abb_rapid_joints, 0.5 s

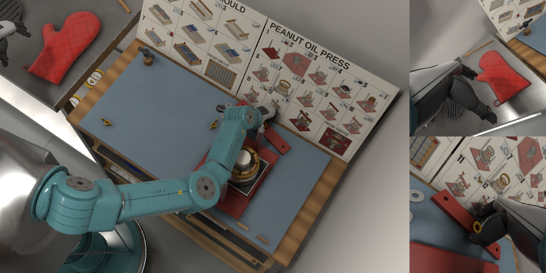R joints 42 42 -45 55 26 -47 42, 563 -490 28, -4 -13 -99, 91 -42 2, 31, tips 15 23 124, 24 69 125, 6 69 125. L joints 12 39 -10 131 28 -92 31, 415 281 192, 0 0 -100, -100 0 0, 96, tips 15 12 123, 21 -106 124, 4 -106 125. Torso joints 432. Base. Camera -57 -578 1387, 34 16 -92, 42 -91 -1
T_ROB_R: MoveAbsJ [41.9,41.8,-45.3,55.5,25.5,-46.9,42.3], vmax, fine, tool0;
T_ROB_R: g_MoveTo 30.8;
T_ROB_R: Set_thumb [14.9,23.2,124.0];
T_ROB_R: Set_index [23.5,68.9,125.5];
T_ROB_R: Set_middle [6.4,69.0,125.2];
T_ROB_L: MoveAbsJ [11.9,39.1,-9.6,130.8,28.1,-91.6,30.7], vmax, fine, tool0;
T_ROB_L: g_MoveTo 96.0;
T_ROB_L: Set_thumb [15.1,12.0,123.1];
T_ROB_L: Set_index [21.2,-105.7,124.2];
T_ROB_L: Set_middle [4.1,-106.2,125.3];
Set_torso [431.7];
Set_base [0.0,0.0,0.0];

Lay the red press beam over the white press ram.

T_ROB_R: MoveAbsJ [41.6,43.5,-44.8,59.3,25.9,-49.5,42.7], vmax, fine, tool0;
T_ROB_R: g_MoveTo 15.0;
T_ROB_R: Set_thumb [17.8,54.0,113.7];
T_ROB_R: Set_index [21.8,53.1,120.6];
T_ROB_R: Set_middle [5.4,54.6,119.5];
T_ROB_L: MoveAbsJ [11.6,39.2,-9.4,130.9,28.2,-91.4,30.7], vmax, fine, tool0;
T_ROB_L: Set_thumb [15.1,11.9,123.1];
T_ROB_L: Set_middle [4.1,-106.1,125.3];
Set_base [-0.1,-0.1,0.0];
